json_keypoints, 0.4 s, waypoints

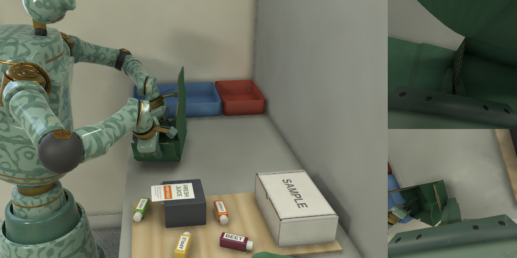R 443 -180 104, 25 45 -86, -15 -86 -49, 0. L 498 138 22, 39 -13 -91, -17 -98 7, 2. Base. Camera 438 -1324 714, 9 90 -42, 99 -11 -1
{"right": {"points": [412.6, -233.6, 207.0, 444.2, -171.0, 109.1, 441.2, -188.1, 99.2]}, "left": {"points": [451.2, 154.3, 131.3, 496.2, 127.1, 22.8, 500.0, 149.2, 21.2]}, "base": [0.0, 0.0, 0.000]}

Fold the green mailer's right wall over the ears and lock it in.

{"right": {"points": [410.1, -207.9, 204.0, 441.7, -145.3, 106.2, 438.7, -162.4, 96.3]}, "left": {"points": [448.7, 145.5, 128.4, 495.9, 126.9, 19.2, 499.4, 146.6, 19.2]}}
